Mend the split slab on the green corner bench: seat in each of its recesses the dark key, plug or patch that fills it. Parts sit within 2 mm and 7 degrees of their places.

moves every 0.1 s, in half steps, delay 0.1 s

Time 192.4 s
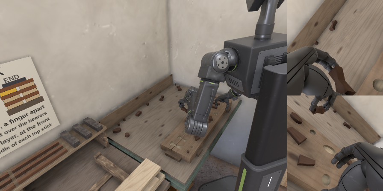C528 R612671498497600503430495571050t513508604i520570605m505571606r491534556l482533550e690639437 L553676508499600500549501413050t513493604i520430605m505430605r492465547l482465543e546638414

hold
hold
hold
hold
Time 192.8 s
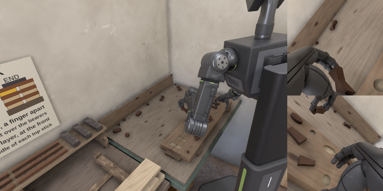C528 R611671497497600504430496571050t513508604i520570605m505571606r491534556l482533550e690639437 L552676508500600500549501413050t513493604i520430605m505430605r492465547l482465543e546638414

L502500497500498500500
L497508473500492500500
L492516443500482500500
L488524413500472500500
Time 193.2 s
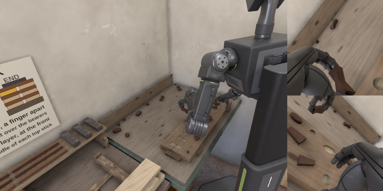C528 R612671498497600503430496571050t513508604i520570605m505571606r491534556l482533550e690639437 L552677506500600500552500414050t513493604i520430605m505430605r492465547l482465543e546638413

L487528395500466500500
L487532387500464500500
L487534385499462502500e545456407
L485534386499464502500
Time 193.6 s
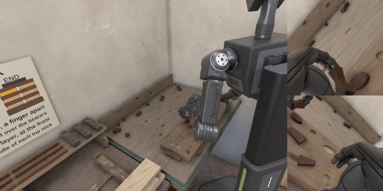C528 R612671497497600503430495571050t513508604i520570605m505571606r491534556l482533550e690639437 L549681489500600501567500426050t513493604i520430605m505430605r492465547l482465543e552633398

L487530395499466502500
L488526410499470502500
L491520430497476500500
L496512458
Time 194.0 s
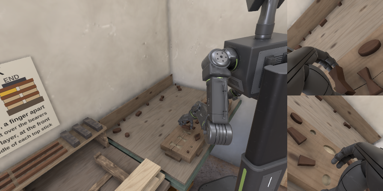C528 R612671497497600503430495571050t513508604i520570605m505571606r491534556l482533550e690639437 L547686471500600500580501440050t513493604i520430605m505430605r492465547l482465543e560625385

L498506482t500484499m500509498r500499500
L500502497500498500500
hold
L500500500
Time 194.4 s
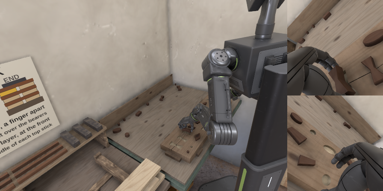C528 R612671497497600503430495571050t513508604i520570605m505571606r491534556l482533550e690639437 L546688468500600500583500444050t513493605i520430605m505431605r492464547l482465543e562623382

hold
L502502501496500502500
L505510503490500507500
L505514503489498509500
L502514501490498507500
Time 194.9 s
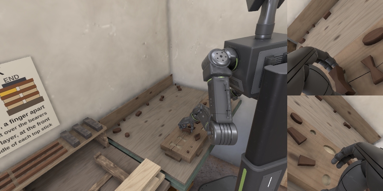C528 R612671497497600504430495571050t513508604i520570605m505571606r491534556l482533550e690639437 L547689468498600497583500444050t513494605i520431605m505431605r492464547l482465543e563624382

L500514500
L497514500
L499512502
hold
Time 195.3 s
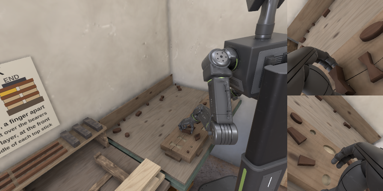C528 R612671497497600503430495571050t513508604i520570605m505571606r491534556l482533550e690639437 L546691468495600493583500444050t513494605i520431605m505431605r492464547l482465543e565626384

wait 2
L500502500t501488499i500505500m500506499
L500500500t500496500i500502500m500502500
Lt500501500i500499500m500499500
L500498500t500501500i500499500m500499500
L500492500t500502500i500498500m500498500
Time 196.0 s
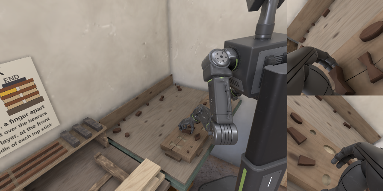C528 R612671497497600503430495571050t513508604i520570605m505571606r491534556l482533550e690639437 L546691468495600493583500444052t512495604i520430605m505430605r492464547l482465543e565626385

L500484500t500502500i500497500m500498500e491494496
L500468500t500505500i500494500m500494500r500501501l500500501e487492493
L496458502502500501500t500503500l500501503
L484466508509502504500t500501500r500502505
